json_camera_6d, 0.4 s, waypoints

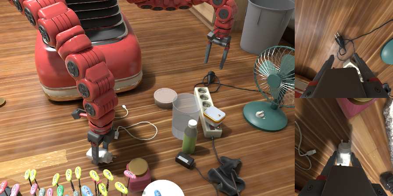R -155 188 808, -13 75 65, -45 54 -71, 43. L 300 -157 1103, -6 80 60, 77 43 -48, 65. Camera 713, 0 -76 -65
{"right": {"position": [-0.155, 0.188, 0.808], "rotation": [0.884, 0.381, -0.270, -0.450, 0.537, -0.714], "gripper": 0.043}, "left": {"position": [0.300, -0.157, 1.103], "rotation": [0.641, -0.431, 0.635, 0.765, 0.425, -0.483], "gripper": 0.065}}

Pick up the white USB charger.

{"right": {"position": [-0.163, 0.180, 0.821], "rotation": [0.414, 0.687, -0.598, -0.909, 0.277, -0.311], "gripper": 0.033}, "left": {"position": [0.300, -0.157, 1.103], "rotation": [0.641, -0.431, 0.635, 0.765, 0.425, -0.483], "gripper": 0.065}}
